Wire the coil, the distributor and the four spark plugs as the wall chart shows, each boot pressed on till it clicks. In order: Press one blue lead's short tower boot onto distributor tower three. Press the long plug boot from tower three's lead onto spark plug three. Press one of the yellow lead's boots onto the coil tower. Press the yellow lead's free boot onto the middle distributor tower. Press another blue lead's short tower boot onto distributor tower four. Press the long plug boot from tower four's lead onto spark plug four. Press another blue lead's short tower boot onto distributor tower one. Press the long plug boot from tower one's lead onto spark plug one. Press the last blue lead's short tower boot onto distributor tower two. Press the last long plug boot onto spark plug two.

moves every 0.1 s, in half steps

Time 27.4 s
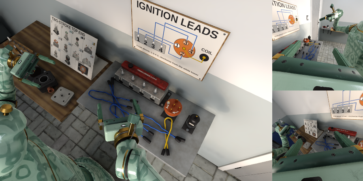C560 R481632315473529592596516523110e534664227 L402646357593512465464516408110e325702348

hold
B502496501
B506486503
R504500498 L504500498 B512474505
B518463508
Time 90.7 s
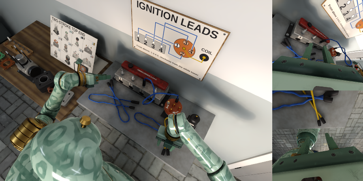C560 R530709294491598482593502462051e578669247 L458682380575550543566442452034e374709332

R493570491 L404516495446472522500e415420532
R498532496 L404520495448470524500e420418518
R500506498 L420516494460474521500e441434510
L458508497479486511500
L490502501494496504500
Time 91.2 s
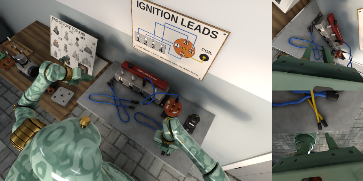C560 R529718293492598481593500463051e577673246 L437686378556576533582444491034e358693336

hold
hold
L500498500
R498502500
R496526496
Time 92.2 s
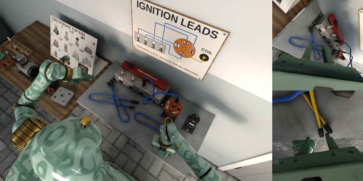C560 R528733292492598480593500462051e575681243 L437686379555577533583444491034e357692337

R504516498
R510504499
R516498499
R516498499500502500497
R512500503
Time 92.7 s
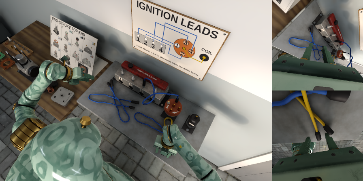C560 R532735292492598480592500462048e575681241 L437686379555577533583444491034e357692337

R510500505500500500484
R509500509
R507500511
R503500508
hold
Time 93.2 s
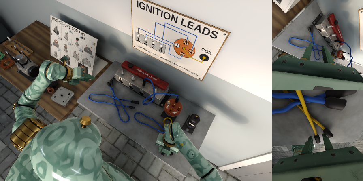C560 R533735294492598480592500462034e575680242 L437686379555577533583444491034e357692337

hold
R500498500500500498466
hold
hold
hold
hold
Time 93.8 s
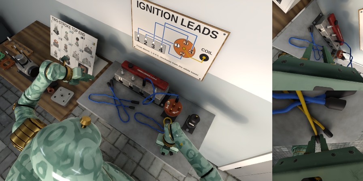C560 R533735294493598480592499462016e575680243 L437686379555577533583444491034e357692337

hold
R506472500508498501500
R514442503518494499500
R524426504528492498500
R532424504536490497500
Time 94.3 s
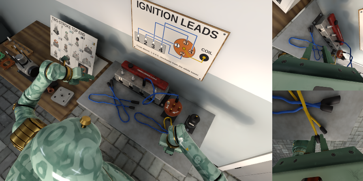C560 R537722295495600496594504467016e579675237 L437686379555577533583444491034e357692337

R538428505544488495500
R542434503548486495500
R540442505548486495500
R536448507550486496500
R532452506552484496500
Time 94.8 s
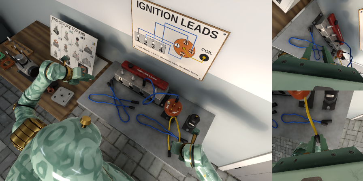C560 R548706297496591541598511484016e581667212 L437686379555577533583444491034e357692337

R530454506550484496500
R527456508550486496500
R525456510552486496500
R524456508553484494500
R522458506552484496500
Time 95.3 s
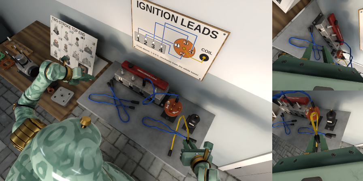C560 R555694299492563577600509503016e574651187 L437686379555577533583444491034e357692337

R522462506552486496500
R522462506552486496500
R520462503552484496500
R518464503548486495500e500482504
R512478501530492498500e502494504
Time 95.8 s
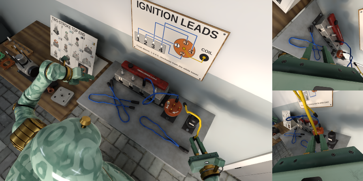C560 R560684300482523596598500518016e570640181 L437686379555577533583444491034e357692337

hold
hold
hold
hold
hold
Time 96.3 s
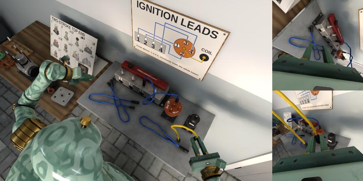C560 R560684300482521596598500519016e570640181 L437686379555577533583444491034e357692337

hold
hold
hold
hold
hold
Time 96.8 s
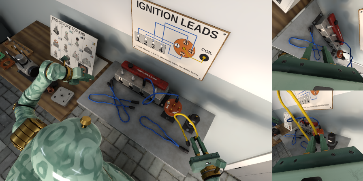C560 R560684300482521596598500519016e570641181 L437686379555577533583444491034e357692337

hold
hold
hold
hold
hold
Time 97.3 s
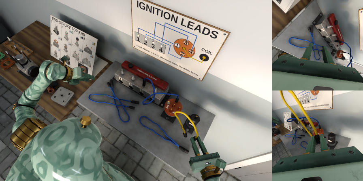C560 R560684300482521596598500519016e570641181 L437686379555577533583444491034e357692337

hold
hold
hold
hold
hold
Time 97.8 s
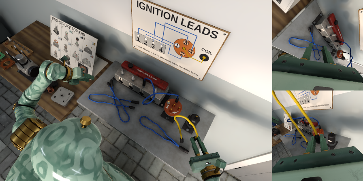C560 R560684300482521596598500519016e570641181 L437686379555577533583444491034e357692337

hold
hold
hold
hold
hold
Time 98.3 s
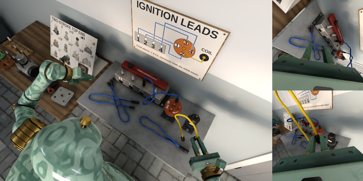C560 R560684300482521596598500519016e570641181 L437686379555577533583444491034e357692337

hold
hold
hold
hold
hold
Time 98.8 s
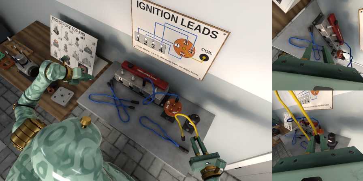C560 R560684300482521596598500519016e570641181 L437686379555577533583444491034e357692337

hold
hold
hold
hold
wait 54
R519496519523502516500
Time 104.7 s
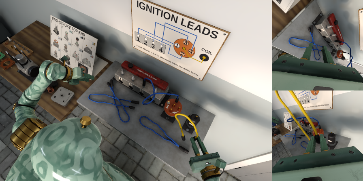C560 R561684301482519597598501518016e570641181 L437686379555577533583444491034e357692337

R537492539542502529500
R541496545536490525500
R535500543523476514500
R531502540516468507500e518572557
R531504546504458496500e522554578
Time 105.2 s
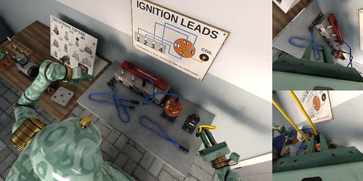C560 R571683313462490592592509539016e576663193 L437686379555577533583445491034e357692337

R530510554493450485500e528532606
R524518558481452479500e530500618
R518520555478460474500e525470622
R510526555480468472500e516464617
R494540556484476475500e502478604
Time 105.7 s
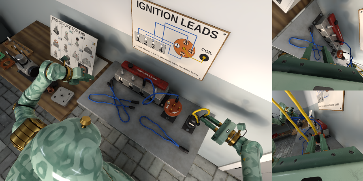C560 R575690329429515569570501571016e583662225 L437686379555577533583445491034e357692337

R485540545489486483500e497492574
R488520523
hold
hold
hold
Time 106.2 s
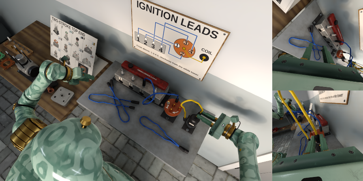C560 R573694333428521566567500574016e582661234 L437686379555577533583445491034e357692337

hold
hold
hold
hold
hold
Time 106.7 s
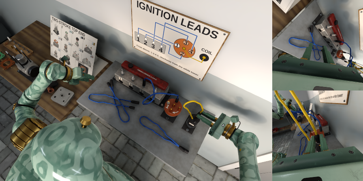C560 R573694333428521566567500574016e582661234 L437686379555577533583444491034e357692337

hold
hold
hold
hold
hold
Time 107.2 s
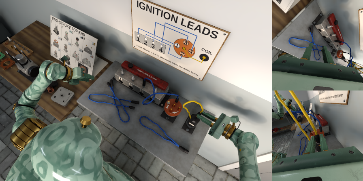C560 R573694333428521566567500574016e582661234 L437686379555577533583444491034e357692337

hold
hold
hold
R500508502498500500500
R498516504498500498500
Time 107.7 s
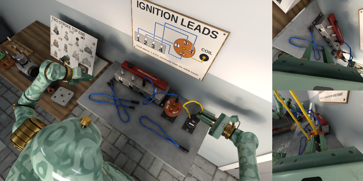C560 R573695333428522565567500574016e582662235 L437686379555577533583444491034e357692337

R498518504498500498500e497494508
R498516502496500498500e499492510
R500516500e499498510
R500518498e499502510
R500520498e497502508
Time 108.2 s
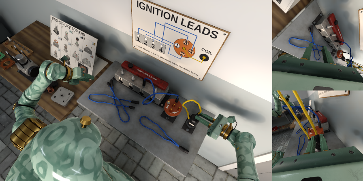C560 R573701334428524565567501574016e582661237 L437686379555577533583444491034e357692337

R500518498e497504508
R498520500e497506510
R498524500e499506512
R498524500e499506512
R498530500e497506510
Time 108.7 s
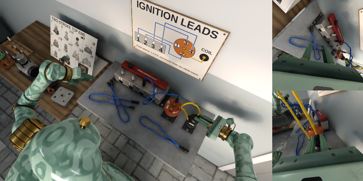C560 R573704334428522565567500574016e581662240 L437686379555577533583444491034e358692337

hold
hold
R500510500
R498502500
R498500500
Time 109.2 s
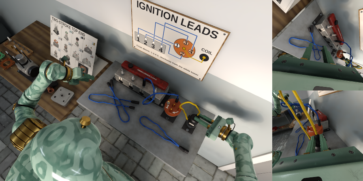C560 R573704334428523565567501574016e582662240 L437686379555577533583445491034e357692337

hold
hold
hold
hold
R498500500500500500511
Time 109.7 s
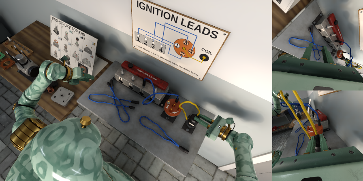C560 R573704334428524565567501574016e582661239 L437686379555577533583445491034e357692337

hold
hold
hold
R502498498
R511488489e504484500
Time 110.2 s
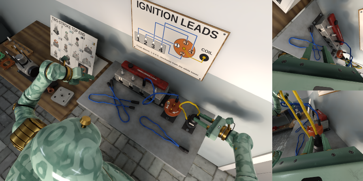C560 R574704333428524565567501574027e582661239 L437686379555577533583444491034e357692337

R528474474e507472490
R543466461
R552466452
R556472448
R558480448500498500503
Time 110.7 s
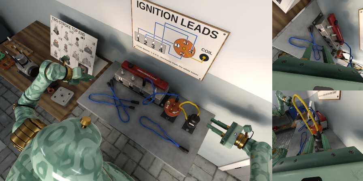C560 R587696321428524565567501574027e583656234 L437686379555577533583444491034e357692337

R546472451507496515500
R523454462515494537500
R502444474520492552500
R485442487522490558500
R476440494524490562500
